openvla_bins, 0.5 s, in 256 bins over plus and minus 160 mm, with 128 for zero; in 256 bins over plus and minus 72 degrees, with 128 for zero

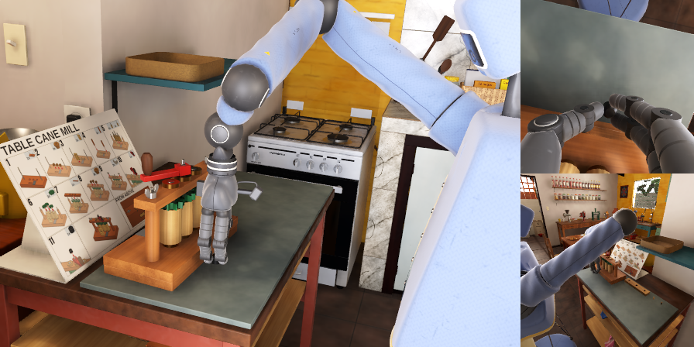R -90 165 1124, -7 95 30, -18 29 -94, 7, tips 0 -16 176, 15 12 177, -15 16 178. Base. Camera 573, 6 -95 -32

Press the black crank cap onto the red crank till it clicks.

127 111 125 128 128 128 0 128 128 128 128 128 128 128 128 128 128 128 128
